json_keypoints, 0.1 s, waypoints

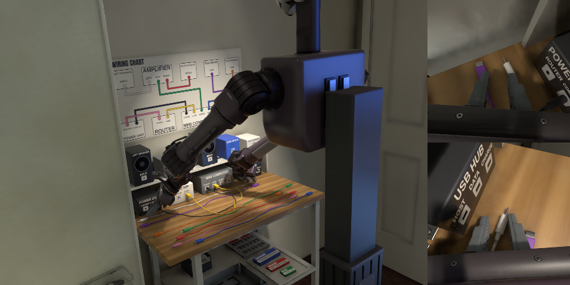R 635 -224 871, 27 -62 -73, -92 -40 0, 25. L 600 352 897, 33 62 -71, 88 -48 -1, 25. Base. Camera -696 850 1565, 81 -52 -27, -56 -83 -7
{"right": {"points": [602.1, -149.4, 959.1, 655.3, -215.2, 871.1, 613.9, -233.4, 871.3]}, "left": {"points": [559.9, 278.2, 982.6, 619.8, 341.2, 896.9, 580.1, 363.0, 897.1]}, "base": [0.0, 0.0, 0.000]}

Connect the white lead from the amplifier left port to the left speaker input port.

{"right": {"points": [601.9, -150.2, 953.6, 655.6, -215.7, 865.7, 614.2, -234.0, 865.7]}, "left": {"points": [558.9, 277.4, 982.7, 619.7, 339.7, 897.1, 580.3, 362.0, 897.2]}, "base": [0.6, 0.0, -0.001]}
